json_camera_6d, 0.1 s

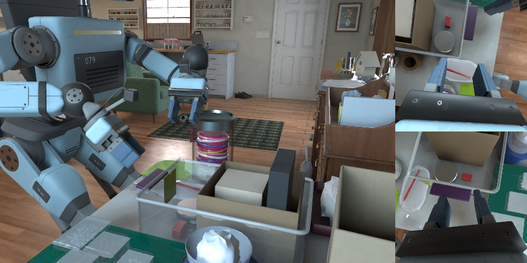R -142 53 724, 70 71 10, -4 17 -98, 44. L -38 -38 850, -19 94 -29, -93 -9 34, 49. Camera 443, 1 -96 -29
{"right": {"position": [-0.142, 0.053, 0.724], "rotation": [0.714, -0.685, -0.146, -0.036, 0.172, -0.984], "gripper": 0.044}, "left": {"position": [-0.038, -0.038, 0.850], "rotation": [-0.298, -0.338, -0.893, -0.935, -0.086, 0.344], "gripper": 0.049}}

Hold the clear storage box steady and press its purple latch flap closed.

{"right": {"position": [-0.154, 0.053, 0.729], "rotation": [0.658, -0.705, -0.265, -0.165, 0.209, -0.964], "gripper": 0.044}, "left": {"position": [-0.044, -0.012, 0.834], "rotation": [-0.299, -0.326, -0.897, -0.932, -0.102, 0.348], "gripper": 0.049}}
